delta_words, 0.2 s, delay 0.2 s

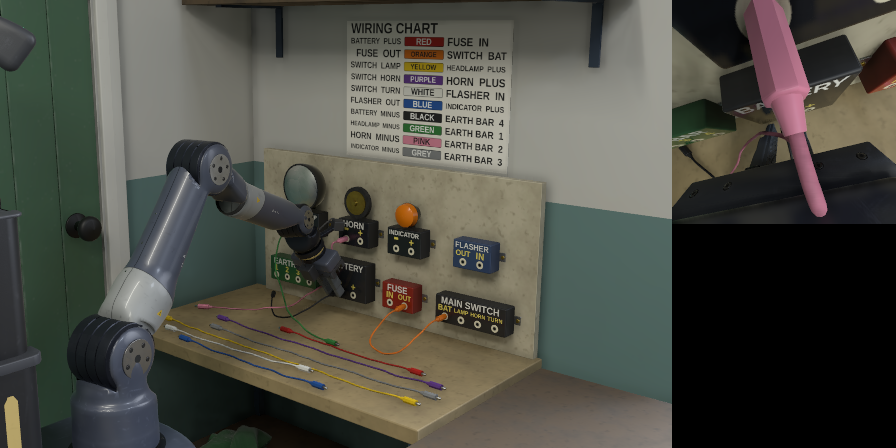R -5 586 1935, 38 82 44, 76 0 -66, 22. Base. Camera 1432, 0 22 98, 100 0 0

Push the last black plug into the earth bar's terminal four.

R left 14 up 4 near 15 tipaway 0 B500500500
